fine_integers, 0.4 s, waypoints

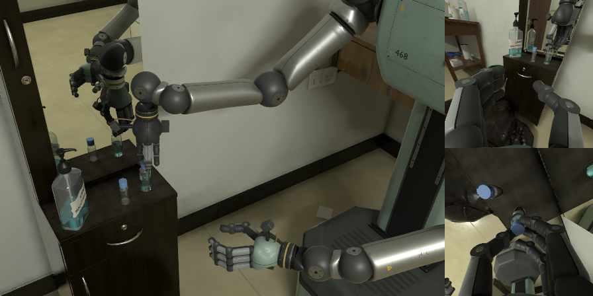R 654 -395 99, 5 0 -100, -42 -91 -2, 10, tips 0 -14 144, 23 10 146, 0 13 146, -23 -1 143. L 621 -70 72, 58 -81 -9, -81 -58 -2, 50, tips 0 35 145, 23 -33 147, 0 -33 146, -23 -33 146. Camera 1048 550 896, -45 -67 -59, -84 54 3
65358,-39521,9911,-30538,6717,-745,954,0,-1408,14442,2303,1017,14644,0,1316,14644,-2303,-71,14321,62110,-7012,7188,17312,-9060,16038,5009,0,3476,14493,2303,-3280,14660,0,-3304,14648,-2303,-3298,14637

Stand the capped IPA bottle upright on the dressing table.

65340,-39543,9459,-30536,6721,-743,0,0,-157,13912,2303,-179,14144,0,14,14140,-2303,-37,14339,62103,-7018,7186,17310,-9057,16038,5034,0,3439,14526,2303,-3267,14647,0,-3328,14653,-2303,-3321,14642
